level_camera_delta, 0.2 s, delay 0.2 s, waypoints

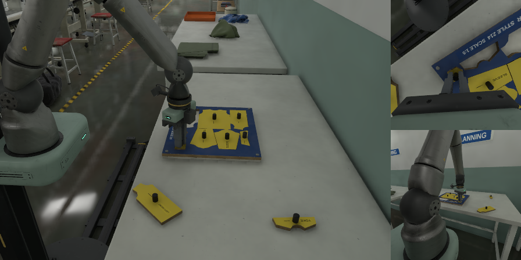R -45 504 820, 0 100 0, 52 0 86, 12. Base. Camera 541, 0 49 87, 100 0 0

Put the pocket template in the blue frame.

R500504500500502499488 B500500500
